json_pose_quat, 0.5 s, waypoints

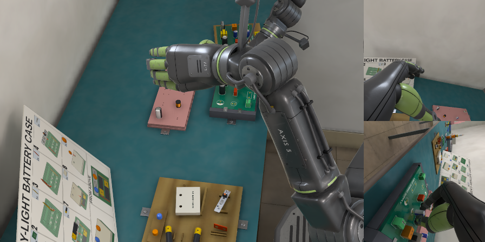R 411 -142 54, 66 3 -75, -1 100 2, 2, tips 15 34 124, 16 58 126, 6 44 64, -10 41 57, -22 41 52. L 467 282 463, 22 -81 -55, -96 -27 1, 96, tips 15 12 123, 21 -106 124, 4 -106 125, -13 -107 122, -28 -104 102. Base. Camera 310 992 1022, 17 -69 -71, -98 -19 -5
{"right": {"position": [0.411, -0.142, 0.054], "rotation": [0.354, -0.003, 0.935, 0.013], "gripper": 0.002, "thumb": [0.015, 0.034, 0.124], "index": [0.016, 0.058, 0.126], "middle": [0.006, 0.044, 0.064], "ring": [-0.010, 0.041, 0.057], "little": [-0.022, 0.041, 0.052]}, "left": {"position": [0.467, 0.282, 0.463], "rotation": [0.291, 0.702, -0.530, 0.376], "gripper": 0.096, "thumb": [0.015, 0.012, 0.123], "index": [0.021, -0.106, 0.124], "middle": [0.004, -0.106, 0.125], "ring": [-0.013, -0.107, 0.122], "little": [-0.028, -0.104, 0.102]}, "base": [0.000, 0.000, 0.000]}

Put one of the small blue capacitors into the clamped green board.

{"right": {"position": [0.412, -0.143, 0.046], "rotation": [0.353, -0.006, 0.935, 0.034], "gripper": 0.000, "thumb": [0.016, 0.044, 0.122], "index": [0.017, 0.049, 0.124], "little": [-0.021, 0.041, 0.052]}, "left": {"rotation": [0.291, 0.702, -0.530, 0.375]}}
